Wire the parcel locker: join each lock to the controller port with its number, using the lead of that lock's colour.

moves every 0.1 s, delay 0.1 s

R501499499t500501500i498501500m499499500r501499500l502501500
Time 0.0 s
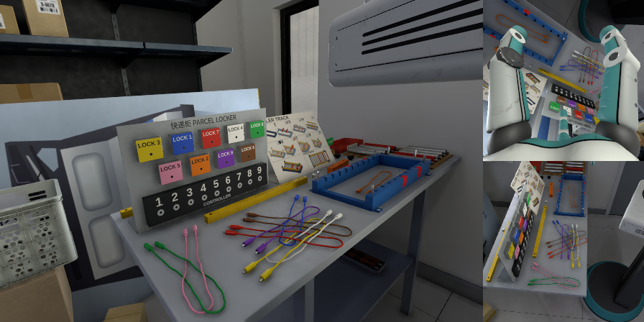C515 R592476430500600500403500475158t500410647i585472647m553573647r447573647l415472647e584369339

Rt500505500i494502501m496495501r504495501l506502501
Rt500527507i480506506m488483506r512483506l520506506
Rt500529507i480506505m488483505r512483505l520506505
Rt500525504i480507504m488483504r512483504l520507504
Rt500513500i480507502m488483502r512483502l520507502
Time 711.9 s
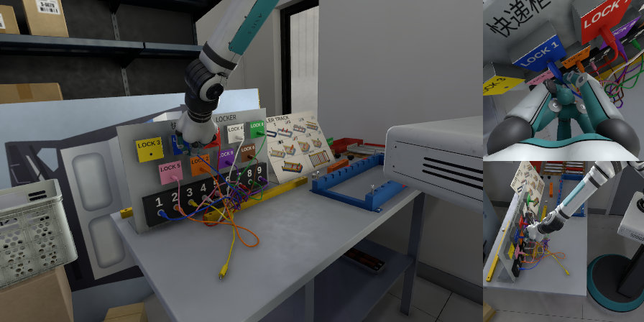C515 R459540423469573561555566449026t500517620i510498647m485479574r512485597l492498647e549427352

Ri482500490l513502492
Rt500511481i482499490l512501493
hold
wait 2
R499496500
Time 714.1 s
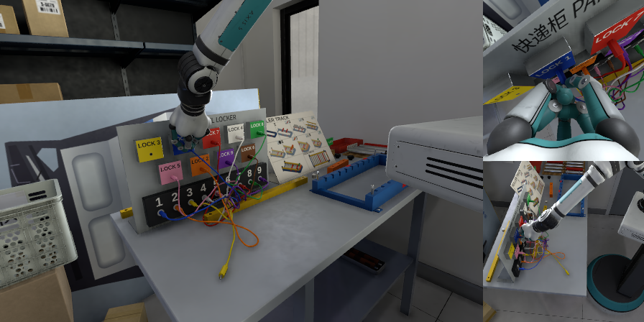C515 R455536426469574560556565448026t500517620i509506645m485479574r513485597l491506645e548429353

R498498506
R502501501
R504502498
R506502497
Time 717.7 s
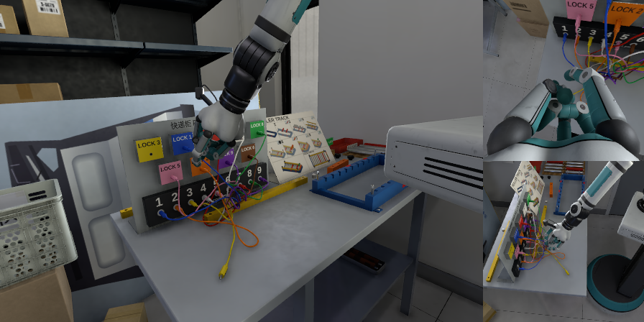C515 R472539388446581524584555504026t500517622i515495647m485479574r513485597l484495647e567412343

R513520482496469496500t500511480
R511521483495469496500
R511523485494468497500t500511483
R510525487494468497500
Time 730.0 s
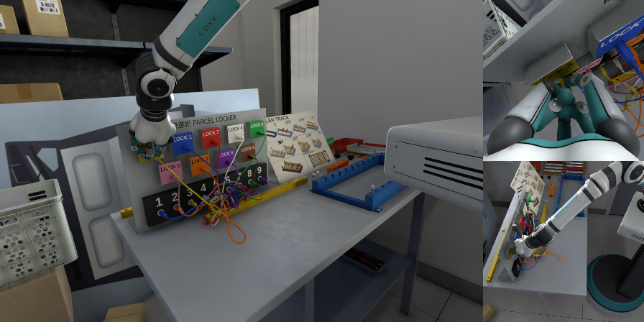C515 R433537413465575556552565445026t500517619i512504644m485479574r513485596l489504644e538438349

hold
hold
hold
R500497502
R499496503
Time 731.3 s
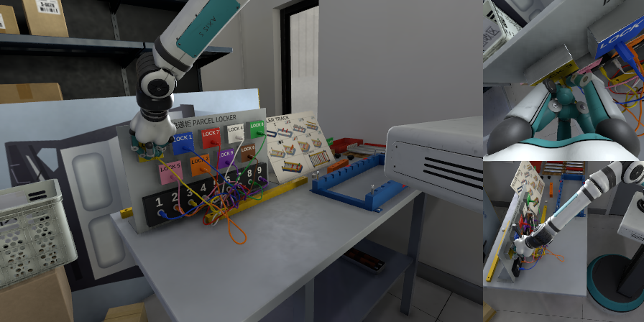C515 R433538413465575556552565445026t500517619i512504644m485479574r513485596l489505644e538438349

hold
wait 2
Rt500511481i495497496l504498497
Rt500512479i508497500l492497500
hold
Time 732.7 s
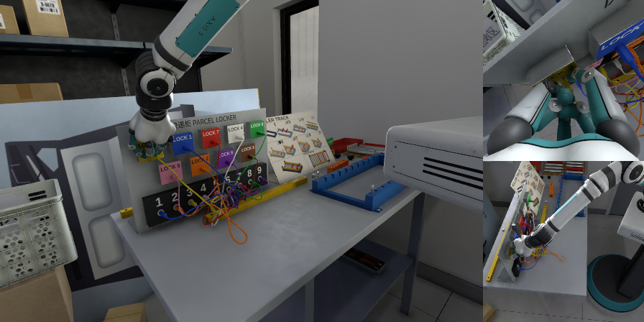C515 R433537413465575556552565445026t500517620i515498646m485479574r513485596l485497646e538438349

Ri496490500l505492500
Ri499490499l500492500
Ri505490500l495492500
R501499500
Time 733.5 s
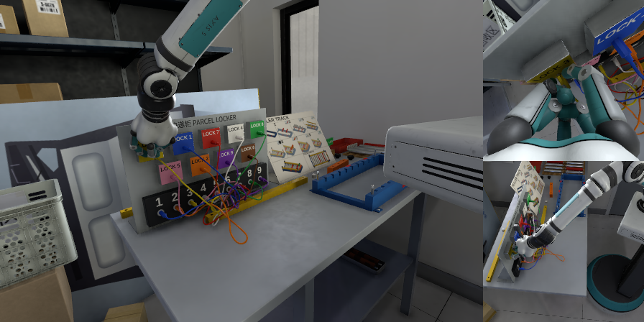C515 R435538411465575557552566445026t500517620i516489647m485479574r513485597l484490647e539437348

R509502490i499501500l501501500
Rt500511482i498497499
Rt500511481i498497500l501499500
Rt500511480l501499500
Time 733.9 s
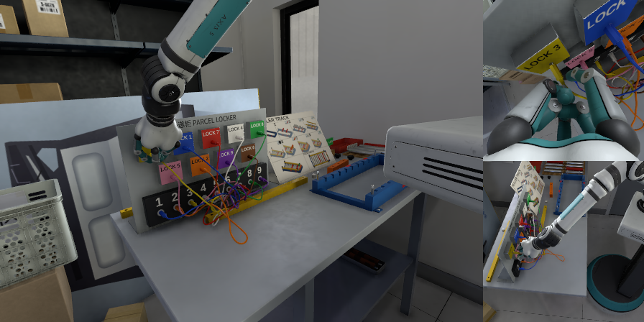C515 R438540408465574557552566446026t500517622i517496647m485479574r513485597l484496647e540435346

R503499498
R505500495t500511483
R504500495
hold
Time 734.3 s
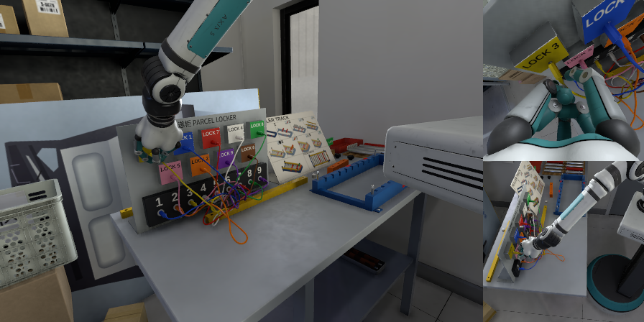C515 R439540407465574557552566446026t500517620i516495647m485479574r513485597l484495647e540434346

hold
Rt500511481l502501500
Rt500511480i491503499l508503499
Rl509503499
Rt500511483i492503498l508502498
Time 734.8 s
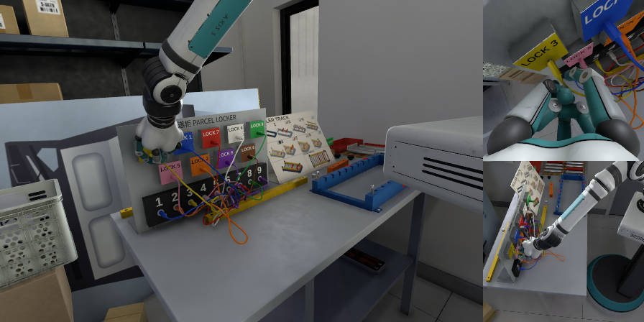C515 R439540407465574557552566446026t500517620i514495647m485479574r513485597l486496647e540434346

hold
Ri493502497l506501497
Ri490502495l509502495
Rt500511481i487503493l511502494
Rt500511479i485503491l514502492
Rt500511480i484503490l515502492
Rt500511483i483503488l516501491
hold
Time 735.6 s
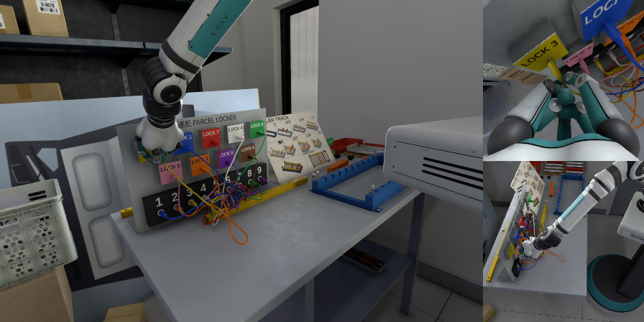C515 R439540407465574557552566446026t500517621i508498646m485479574r513485597l492498646e540434346

hold
hold
hold
R503498499
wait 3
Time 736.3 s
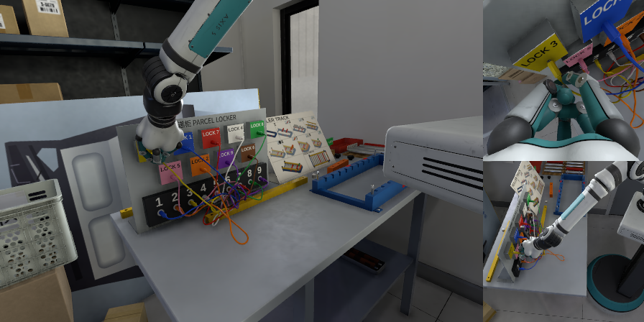C515 R439540407465574557552566446026t500517621i508498646m485479574r513485597l492498646e540434346

R500496500
R498494502
R496492503
R495492505t500511480i497498499l502497499
R495494506i494494499l504493499
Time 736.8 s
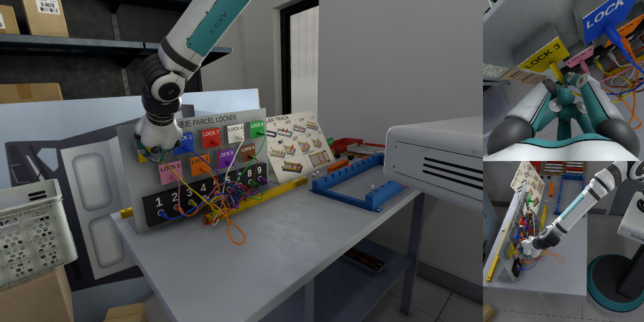C515 R438539407465574557552566446026t500517622i508501646m485479574r513485597l492502646e540434346

R494495508501500501500t500511483i492489499l506488498
R495496509i490489497l508488497
R494496510i490489497l509489497
R492495512i489489497l510489497
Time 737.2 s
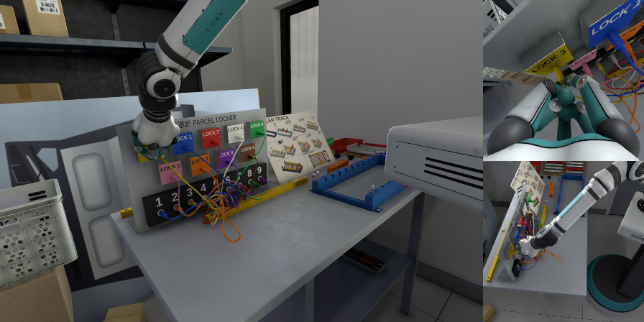C515 R436537409465574557552566446026t500517621i508502646m485479574r513485597l491501645e539436347

R491495513
hold
hold
hold
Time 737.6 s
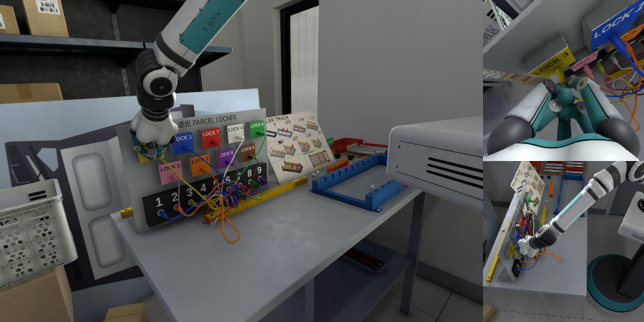C515 R435537409466574557552566446026t500517621i507507645m485479574r513485597l491505645e539436347

R495496511
R495496511
R495496512
R494495514
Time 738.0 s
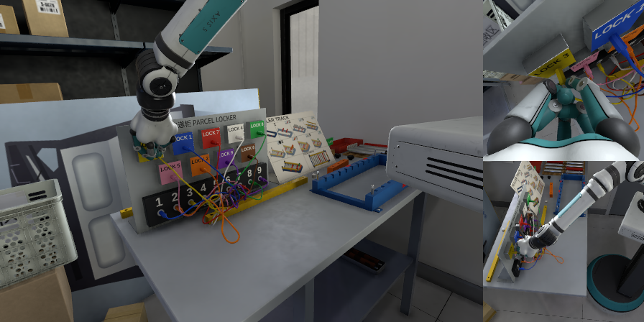C515 R435537409466575557552566446026t500517622i507507645m485479574r513485597l491505645e539436347

R493494515
R493495516502500502500
Rt500511483i500486501l504487501
R494496514i504485502l504487502
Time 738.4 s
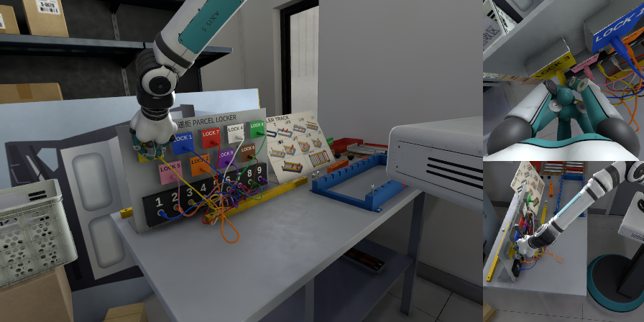C515 R435536410465574557552566446026t500517621i507511644m485479574r513485597l491509644e539437348

Rl504487502
R495497512501500502500i506484504l502487504
Rt500511481i506484507l500486505
Rt500511480i499486504l497485506
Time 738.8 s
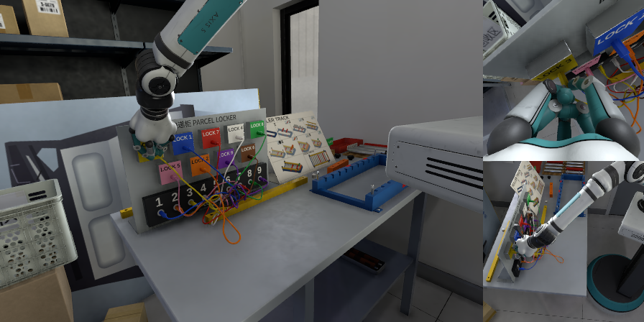C515 R433536412465574557551567446026t500517622i514503646m485479574r513485597l492516642e538437348

R499497508502500501500i491499498l498486504
R498497509503500502500t500511483l493484506
R498497509503500503500l493484506
Ri493502497l490484508
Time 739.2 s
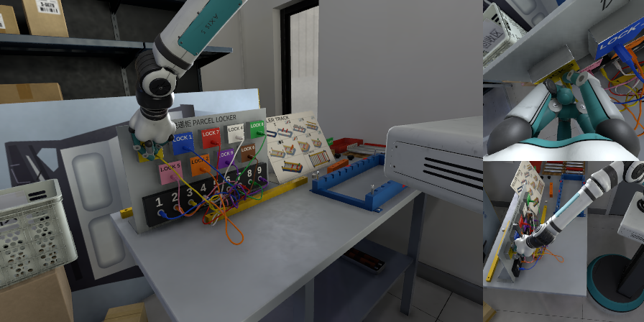C515 R433536413464573558551568447026t500517621i510497647m485479574r513485597l492520640e538437348

Ri492500497l495484505
Rt500511481i493495499l502486502
Rt500511480i496491501l508488501
R501498500i499489501
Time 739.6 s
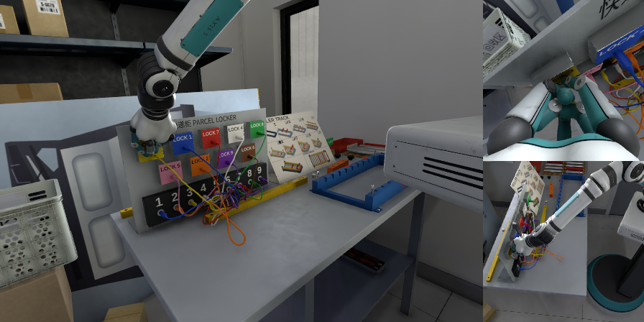C515 R433535414463571559550569448026t500517622i503501644m485479574r513485597l485504647e539437349

R500498501t500511483i501488501
Ri504489501
Ri505491502
Ri506493502
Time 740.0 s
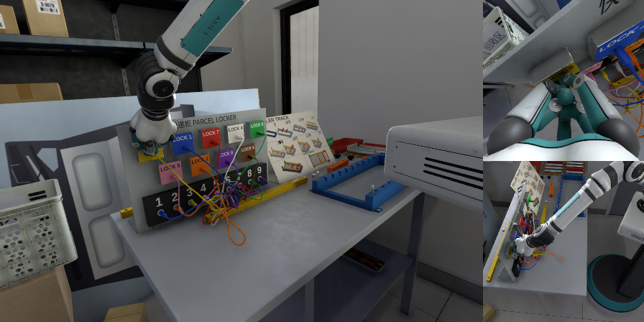C515 R433535413463571559550569448026t500517621i504496645m485479574r513485597l490500648e539437348

R501498503500500500500
R503500502498501499500
R505501500497501498500
R507502497t500511483i499507501
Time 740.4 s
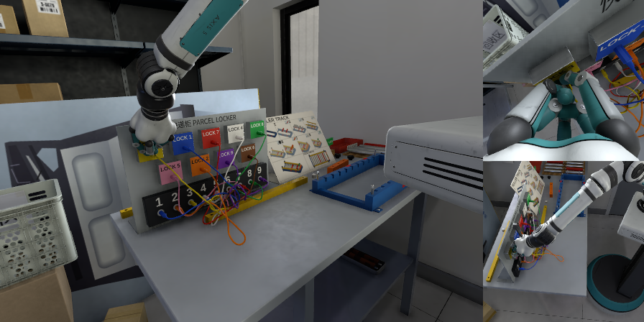C515 R433536413463573558551568447026t500517621i506494644m485479574r513485597l490498648e539437348

R508502495i495513498
R508502493i496510499
R508504491i495506497l504499498
R508507491t500511481i494503496l505497499
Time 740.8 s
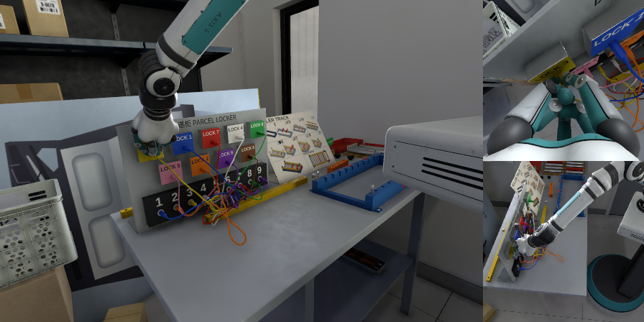C515 R435536411464574557551567446026t500517622i507500647m485479574r513485597l489490650e540435348

R507507492t500511480i493501495
R505505495i493500495
Rt500511483i494497495
Ri494497495
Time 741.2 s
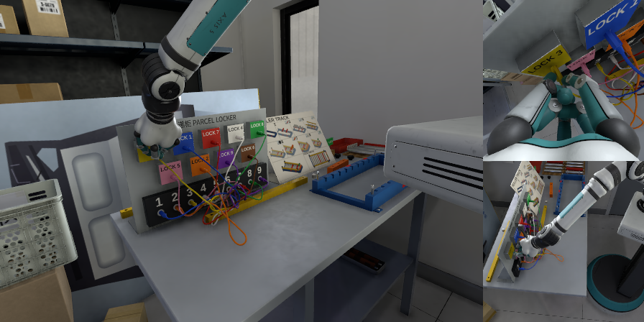C515 R437538409464574558551567446026t500517620i506499646m485479574r513485597l490481650e540434347

hold
Rt500510484i508498501l487511502
Rt500511481i509499501
Rt500511479i509500500l487511501
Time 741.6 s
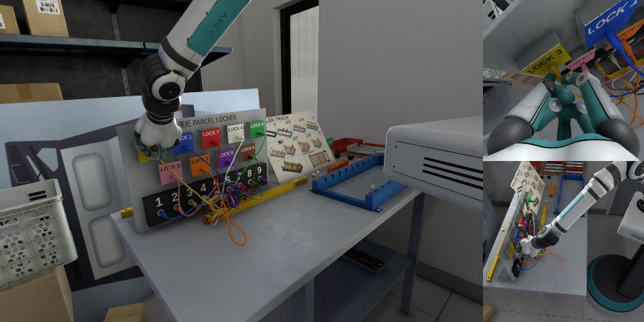C515 R437538409464574557551567446026t500516622i509497644m485479574r513485597l485485651e540434346

R502499499t500511480i506499501l489510500
Rt500511483i502499501l500505497
Rl506502496
Ri499499501l510499495
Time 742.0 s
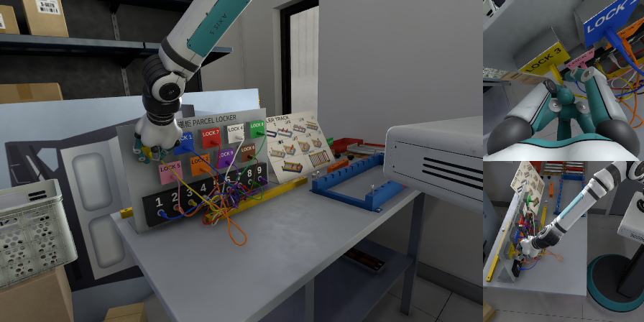C515 R438539409465574557551567446026t500517621i516496645m485479574r513485597l476496650e540434346

Rt500511482l507499497
Rt500511481
Rt500511480
hold
Rt500511483
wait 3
R501499500t500511481
Rt500511479
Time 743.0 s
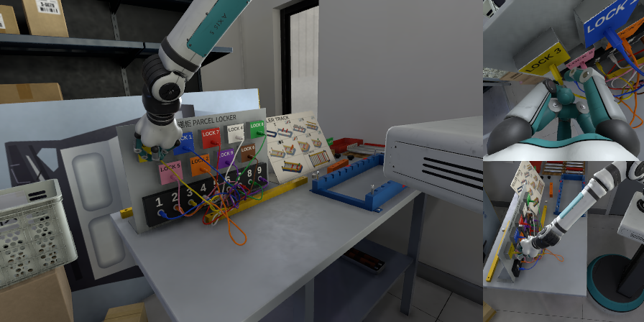C515 R438539409465574557551567446026t500517622i515495646m485479574r513485597l485495646e540435347

R502499500t500511480
Rt500511483
hold
R502498498
R505492491l500500501
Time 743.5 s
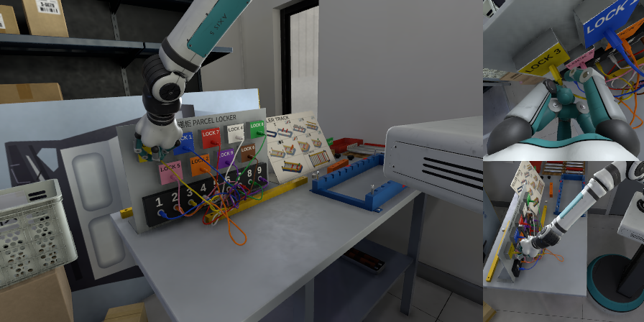C515 R438539409465574557551567446026t500517621i515495646m485479574r513485597l484495646e540434347

R509484481t500511481
R515477471t500511479
R520474463t500511480l500500499
R524475459t500511483
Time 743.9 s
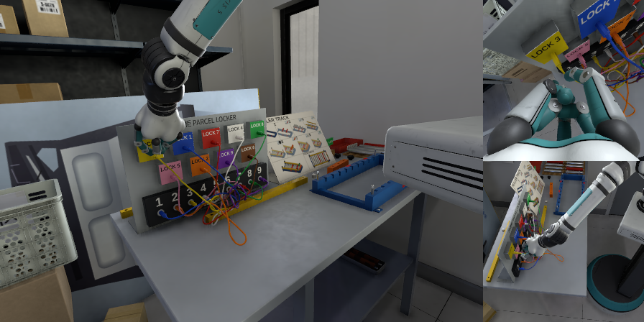C515 R443532400464574557551567446026t500517620i515495646m485479574r513485597l484495647e545428342

R526479456500501500500
R529484455
R531488455
R530492459t500511481
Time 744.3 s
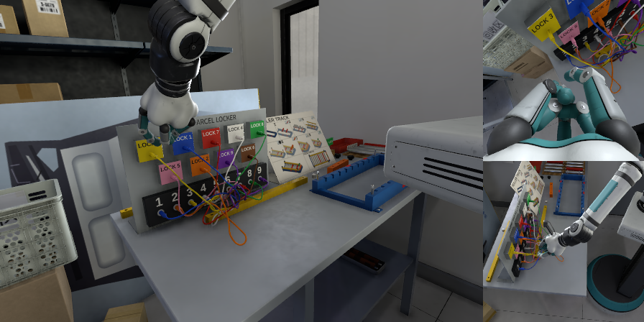C515 R455524381464573558551567446026t500517622i515495646m485479574r513485597l484495646e556417333

R527495463t500511479
R522497471t500511480
R516498479t500511483
R509499489
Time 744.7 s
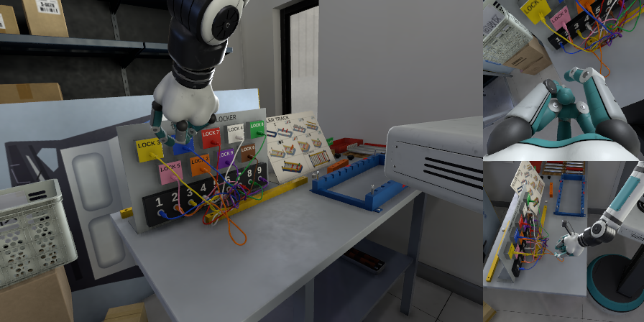C515 R467521366464573558551567446026t500517620i515495646m485479574r513485597l484495646e567410326

hold
R501500500
Rt500511481
Rt500511479
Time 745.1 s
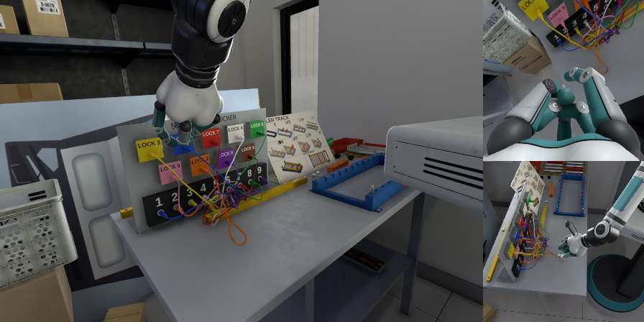C515 R467522365465574558551567446026t500517621i515495646m485479574r513485597l484495646e568410326

Rt500511480
R505499505t500511483
R513499515
R521499527500501499500
R528499537501502499500
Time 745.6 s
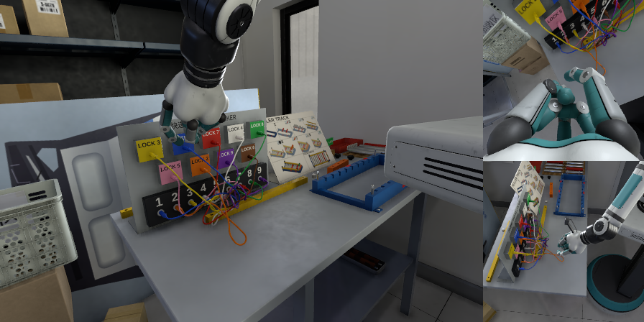C515 R471522369465574558551567446026t500517621i515495646m485479574r513485597l484495646e569409327

R531499543501502499500t500511481
R533499546501501498500t500511479
R534499548t500511480
R534500548501500499500t500511483
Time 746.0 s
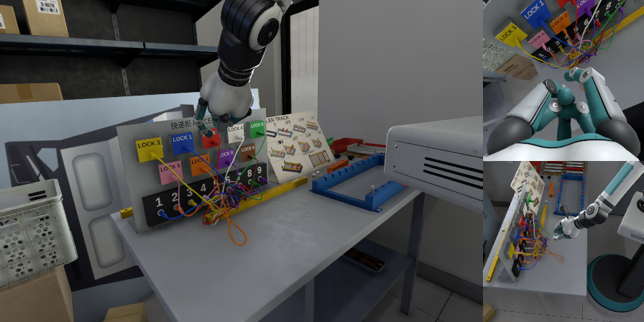C515 R483522389468574559551566445026t500517620i515495646m485479574r513485597l484495646e576407332

R532501549
R530501549501500499500
R529501550
R526501551502500499500t500511481
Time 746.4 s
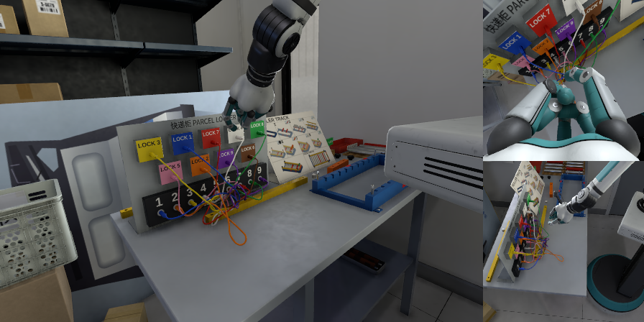C515 R496522412469574560552566446026t500517622i515495646m485479574r513485597l484495646e580406338

R521503553t500511479
R514507554501499499500t500511480
R506511553501499499500t500511483
R498514547501499499500
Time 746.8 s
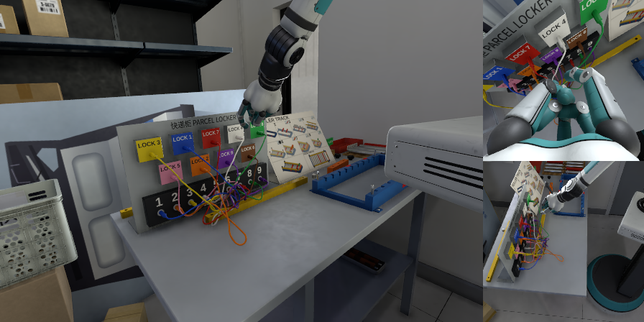C515 R503525436469574560554566448026t500517620i515495646m485479574r513485597l484495646e579408348

R493514538
R491511527
R492506516t500511481
R496502506t500511479
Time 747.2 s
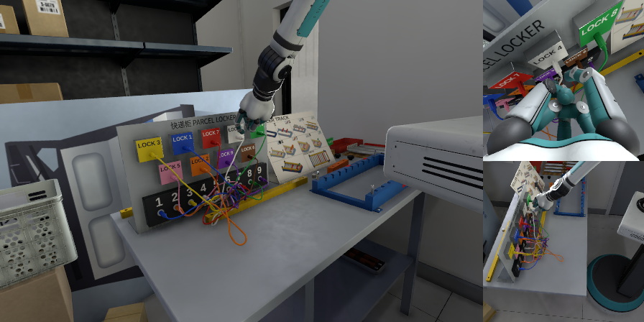C515 R499532452469574560555565448026t500517622i515495646m485479574r513485597l484495646e572416360

R500499500t500511480
Rt500511483
hold
R501501500
